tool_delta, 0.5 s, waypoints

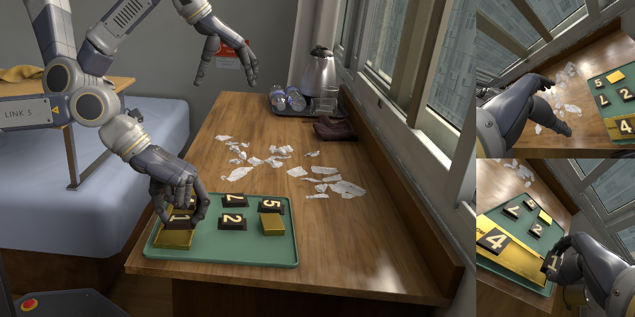R -86 380 579, 11 98 -14, 99 -12 -5, 38, tips 15 20 124, 23 73 126, 6 73 125, -10 42 56, -22 41 51. L -19 186 809, 0 100 0, -99 0 -17, 96, tips 15 12 123, 21 -106 124, 4 -106 125, -13 -107 122, -28 -104 102. Camera 439, 2 41 91, 100 -5 0

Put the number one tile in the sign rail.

R502484511500498502485t501513498i499493499m500493498r500500500l500500500 L500499500500500500500
